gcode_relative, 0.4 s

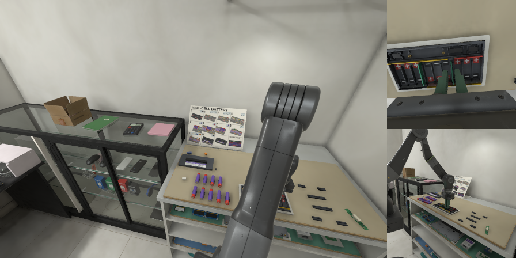R 500 -140 898, 0 0 -100, 17 -99 0, 14. Base. Camera -84 34 1552, 80 33 -50, 38 -93 0

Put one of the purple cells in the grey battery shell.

G91 G1 X-19.9 Y70.0 Z25.7 A0.0 B0.0 C-21.2 S66.5
